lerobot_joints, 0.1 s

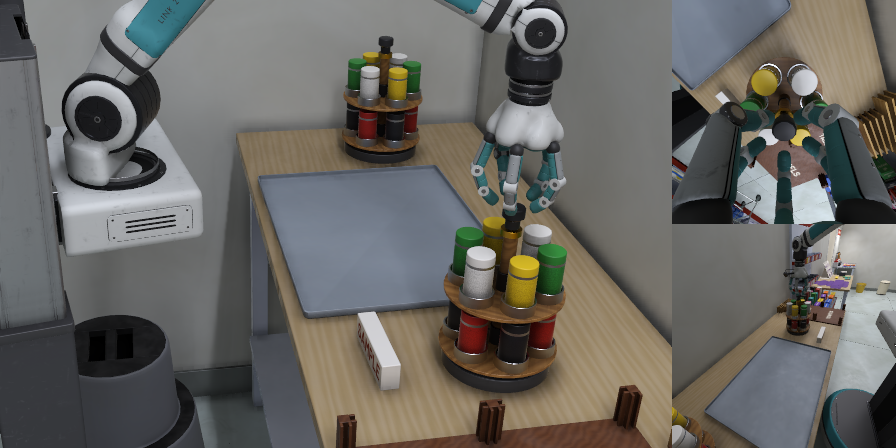R joints 29 30 85 0 66 68, 582 -285 290, 0 0 -100, -12 -99 0, 48, tips 0 -32 146, 31 -10 147, 19 26 146, -19 26 147, -30 -10 146. Torso joints 719. Base. Camera -131 -1327 873, 34 82 -46, 93 -37 3
{"j1.pos": 28.7, "j2.pos": 29.8, "j3.pos": 84.6, "j4.pos": 0.2, "j5.pos": 65.7, "j6.pos": 67.8, "grip.pos": 30, "thumb_x.pos": 0.0, "thumb_y.pos": -31.7, "thumb_z.pos": 146.1, "index_x.pos": 30.7, "index_y.pos": -10.0, "index_z.pos": 146.7, "middle_x.pos": 18.9, "middle_y.pos": 25.7, "middle_z.pos": 146.3, "ring_x.pos": -18.7, "ring_y.pos": 26.1, "ring_z.pos": 146.6, "little_x.pos": -30.3, "little_y.pos": -9.5, "little_z.pos": 146.2, "t1.pos": 719.2, "forward.pos": 0.0, "left.pos": 0.0, "turn_left.pos": 0.0}

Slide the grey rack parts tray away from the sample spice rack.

{"j1.pos": 28.8, "j2.pos": 28.9, "j3.pos": 83.0, "j4.pos": 0.2, "j5.pos": 68.1, "j6.pos": 67.8, "grip.pos": 30, "thumb_x.pos": 0.0, "thumb_y.pos": -31.6, "thumb_z.pos": 146.1, "index_x.pos": 30.6, "index_y.pos": -9.9, "index_z.pos": 146.8, "middle_x.pos": 18.8, "middle_y.pos": 25.7, "middle_z.pos": 146.2, "ring_x.pos": -18.9, "ring_y.pos": 26.1, "ring_z.pos": 146.6, "little_x.pos": -30.0, "little_y.pos": -9.6, "little_z.pos": 146.2, "t1.pos": 719.2, "forward.pos": -0.1, "left.pos": 0.1, "turn_left.pos": 0.0}
